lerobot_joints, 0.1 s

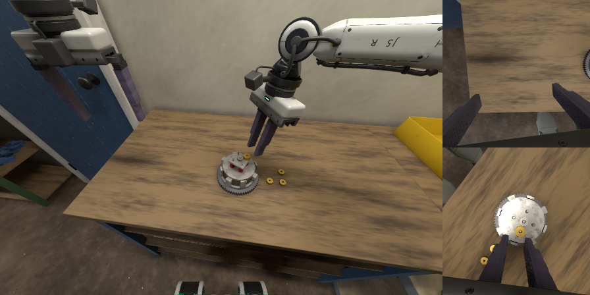R joints 114 32 -106 95 -63 80 127, 454 -101 146, -5 15 -99, 93 37 0, 28. L joints 139 42 -125 90 -56 93 -143, 463 269 252, 0 0 -100, 0 -100 0, 128. Torso joints 306. Base. Head 0 46. Camera 151 0 456, 70 0 -72, 0 -100 0
{"right_j1.pos": 114.1, "right_j2.pos": 31.9, "right_j3.pos": -105.9, "right_j4.pos": 95.4, "right_j5.pos": -62.9, "right_j6.pos": 79.9, "right_j7.pos": 127.4, "right_grip.pos": 22, "left_j1.pos": 139.4, "left_j2.pos": 42.4, "left_j3.pos": -124.9, "left_j4.pos": 90.1, "left_j5.pos": -55.8, "left_j6.pos": 92.6, "left_j7.pos": -142.6, "left_grip.pos": 100, "t1.pos": 306.1, "forward.pos": 0.0, "left.pos": 0.0, "turn_left.pos": 0.0, "pan.pos": 0.0, "tilt.pos": 45.8}

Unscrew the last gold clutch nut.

{"right_j1.pos": 117.1, "right_j2.pos": 31.2, "right_j3.pos": -108.8, "right_j4.pos": 98.8, "right_j5.pos": -63.1, "right_j6.pos": 73.3, "right_j7.pos": 154.5, "right_grip.pos": 22, "left_j1.pos": 139.4, "left_j2.pos": 42.3, "left_j3.pos": -124.9, "left_j4.pos": 90.0, "left_j5.pos": -55.8, "left_j6.pos": 92.6, "left_j7.pos": -142.6, "left_grip.pos": 100, "t1.pos": 306.0, "forward.pos": 0.0, "left.pos": 0.0, "turn_left.pos": 0.0, "pan.pos": 0.0, "tilt.pos": 45.6}
